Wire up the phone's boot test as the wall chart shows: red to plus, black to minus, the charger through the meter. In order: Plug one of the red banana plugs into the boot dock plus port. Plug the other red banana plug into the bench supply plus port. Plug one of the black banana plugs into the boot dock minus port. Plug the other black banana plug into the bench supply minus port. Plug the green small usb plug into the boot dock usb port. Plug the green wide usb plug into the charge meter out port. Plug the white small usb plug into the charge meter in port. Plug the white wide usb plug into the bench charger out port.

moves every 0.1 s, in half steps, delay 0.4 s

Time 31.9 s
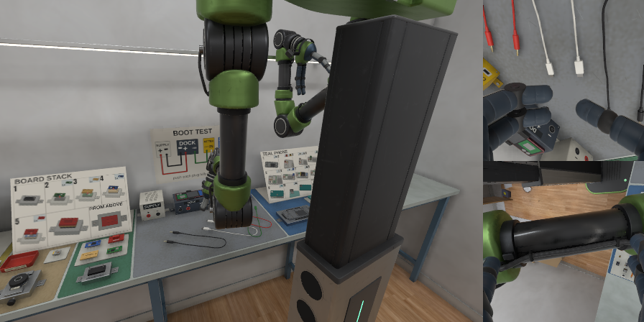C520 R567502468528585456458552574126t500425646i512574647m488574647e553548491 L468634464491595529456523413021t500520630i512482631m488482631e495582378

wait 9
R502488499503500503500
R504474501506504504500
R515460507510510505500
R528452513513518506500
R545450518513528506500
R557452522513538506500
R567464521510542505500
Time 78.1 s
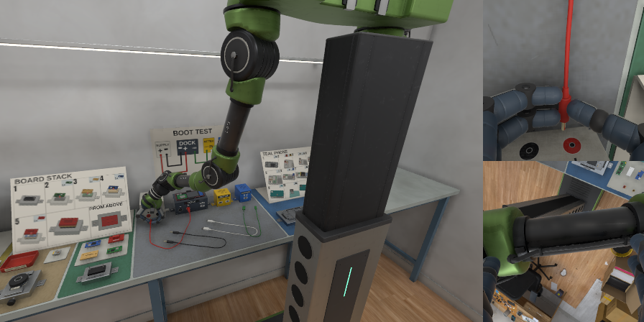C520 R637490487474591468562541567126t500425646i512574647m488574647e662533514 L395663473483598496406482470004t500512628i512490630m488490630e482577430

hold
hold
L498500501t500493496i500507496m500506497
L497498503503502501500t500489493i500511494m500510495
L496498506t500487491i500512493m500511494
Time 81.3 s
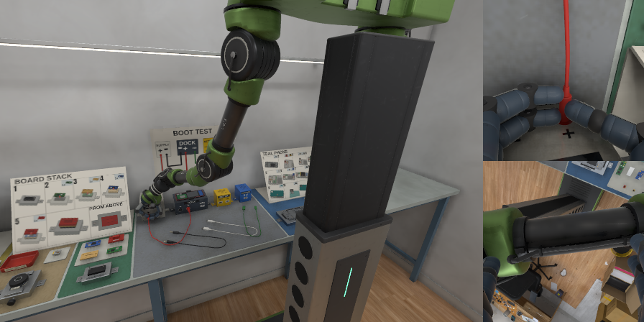C520 R637490487474591468562541567126t500425646i512574647m488574647e661533515 L391662480479598496407479469001t500510627i512491631m488491631e477574436

L496494508
L500494500
L500494494
L504494492
L504496492
hold
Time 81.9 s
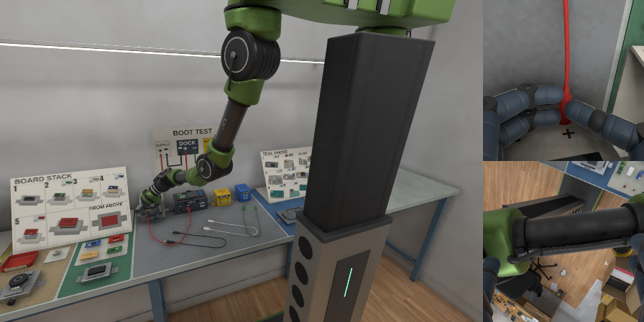C520 R637490487474591468562541567126t500425646i512574647m488574647e661533514 L391662480479598497407479469001t500510627i512491631m488491631e477574436

hold
hold
hold
hold
L501498497500500500500
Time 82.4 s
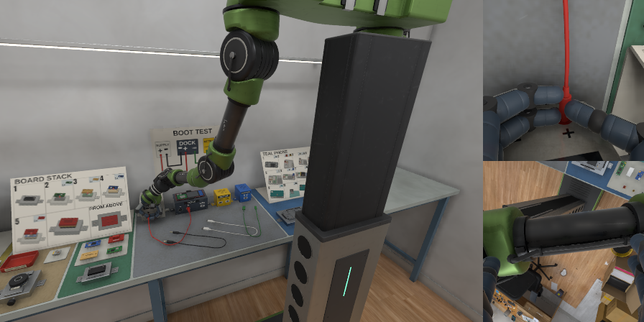C520 R637490488474591468562541567126t500425646i512574647m488574647e662533514 L391662480479598497407479469001t500510627i512491631m488491631e479575435

hold
hold
L501498496
L501498497m500513491
hold
hold
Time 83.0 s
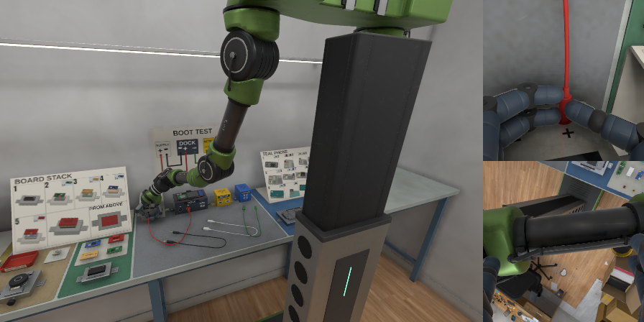C520 R637490487474591468562541567126t500425646i512574647m488574647e662533514 L391662480479598497407479469001t500510627i512491631m488491631e478575435

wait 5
Lt500489493i500510493m500511493
Lt500496498i500504498m500504498
Lt500501500i500499500m500499500
Lt500502500i500498500m500498500
Lt500504500i500496500m500496500
Lt500505500i500495500m500495500
L497500499t500507501i500492499m500492499
hold
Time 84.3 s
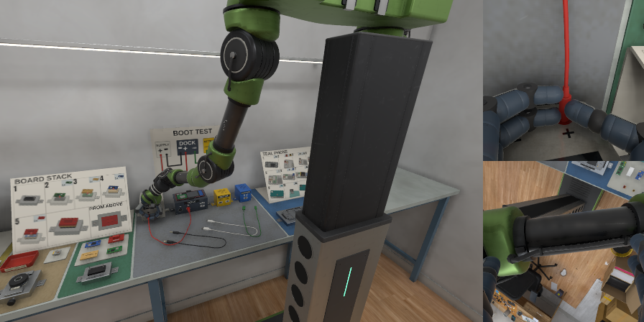C520 R637490487474591468562541567126t500425646i512574647m488574647e662533514 L391662480479598497407479469002t500510627i512490632m488491631e478575435

Lt500504502
Lm500498500
L501498497
L502492495
L505482490
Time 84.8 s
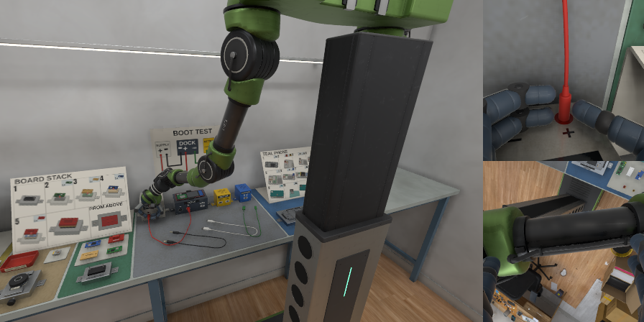C520 R637490487474591468562541567126t500425646i512574647m488574647e662533514 L391662480479598497407479469018t500518628i512483631m488483630e478575435

L505470485
L505462483
L507462483
L505464485
hold
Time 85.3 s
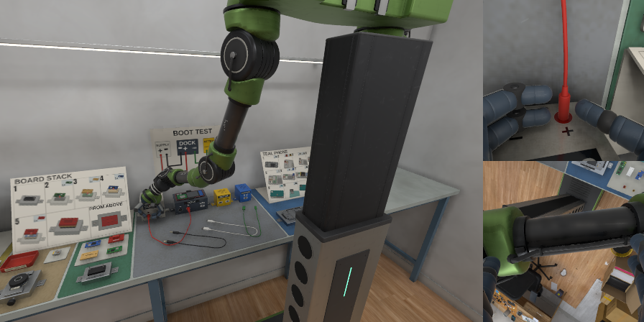C520 R637490487474591468562541567126t500425646i512574647m488574647e662533514 L392660479479598497407479469020t500519629i512482631m488482630e480576433

L500486494
hold
hold
hold
hold
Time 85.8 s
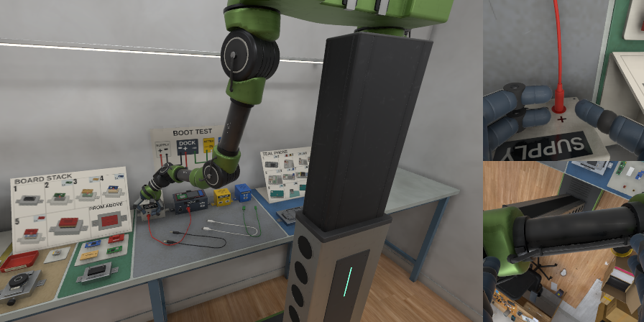C520 R637490487474591468562541567126t500425646i512574647m488574647e662533514 L393654477479598497407479469020t500519629i512482631m488482630e483577430

hold
hold
L501498496
hold
hold
L499500496
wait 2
L523500487501482496500
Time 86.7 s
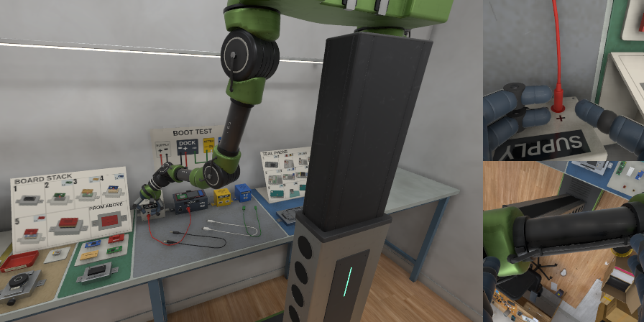C520 R637490487474591468562541567126t500425646i512574647m488574647e662533514 L393653476479598497407479469020t500519629i512482631m488482630e484577429

L551500475502462493500
L582500462505438490500
L602500453506424487500
L613500447510414486500
L618502443510410486500
L618504443512410487500
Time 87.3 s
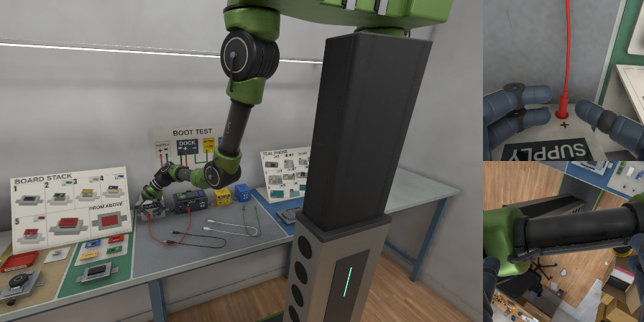C520 R637490487474591468562541567126t500425646i512574647m488574647e662533514 L399654473482598495413482454020t500519629i512482631m488482630e486578428

L614506444511414490500
L590510455510432492500
L561514470506452494500
L533514484
L514514493
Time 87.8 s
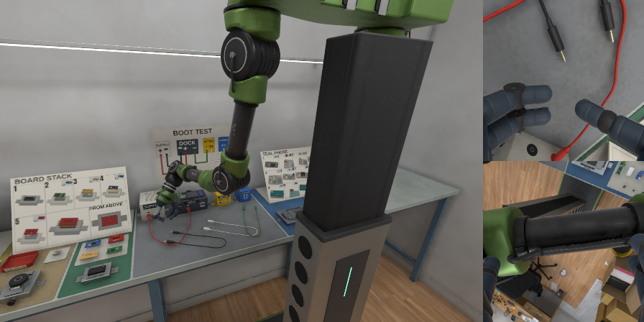C520 R637490487474591468562541567126t500425646i512574647m488574647e661533514 L422654463493600496453493412020t500519629i512481631m488482630e494580422

hold
hold
hold
hold
L497512497502494499500
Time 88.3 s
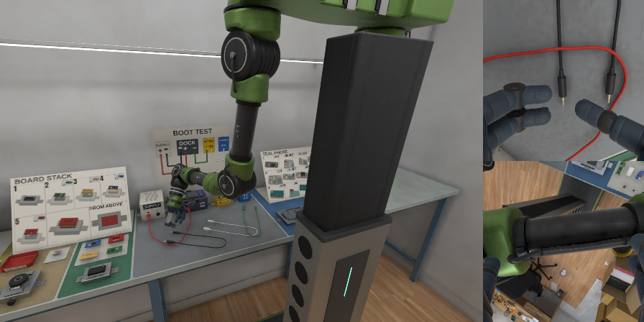C520 R637490487474591468562541567126t500425646i512574647m488574647e661533514 L430657459496600497472496404020t500519629i512481631m488482630e497581419

L497526497502490499500
L497538497500486500500
L497542497500486500500
L497540499
L499536498
L499528498
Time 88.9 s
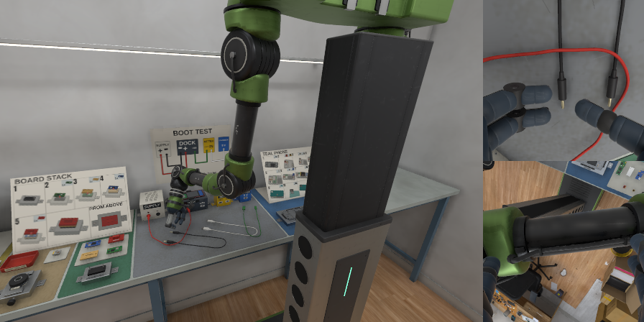C520 R637490487474591468562541567126t500425646i512574647m488574647e661533514 L430660459497600498477497403020t500519629i512481631m488482630e496581420

L501520497
L499512498
L499508498
hold
hold
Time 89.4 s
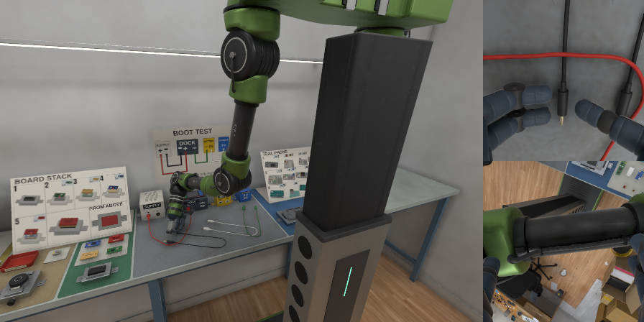C520 R637490487474591468562541567126t500425646i512574647m488574647e661533514 L430667459497600497481497402020t500519629i512481631m488482630e493580422

hold
Lt500496500i500504500m500504500
Lt500495500i500505500
L499502498i500505500m500505500
Lt500495500i500505500m500505500
Lt500495500i500505500m500505500
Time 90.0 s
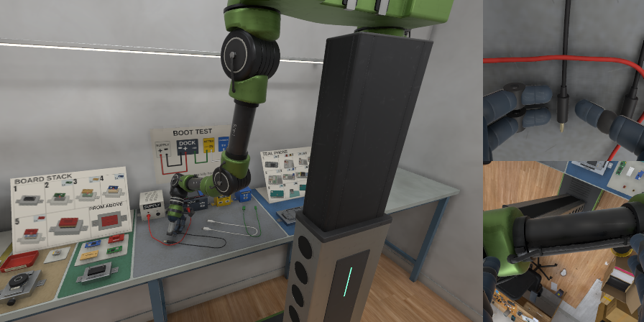C520 R637490487474591468562541567126t500425646i512574647m488574647e661533514 L430668459497600497481497402019t500519629i512482631m488482630e493580423

Li500505500m500505500
L499502498t500501500i500500499m500505500
Lt500498499i500501499m500501499
Lt500495497i500503498m500502498
Lt500492495i500505497m500503497
